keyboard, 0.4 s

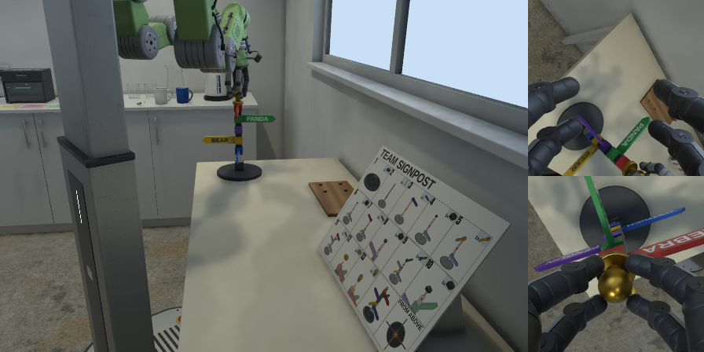R -92 236 1490, 1 100 -1, -29 0 -96, 15, tips 18 -16 147, 18 15 147, -18 16 147, -18 -16 147. L -91 129 1733, 57 81 -15, 67 -56 -48, 55, tips 18 36 146, 18 -36 146, -18 -36 147, -18 36 146. Base. Camera 538, 0 34 94, 100 0 0

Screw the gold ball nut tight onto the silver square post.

R> f1 x11 thumb 0 5 0 index 0 -7 0 middle 0 -5 0 ring 0 5 0
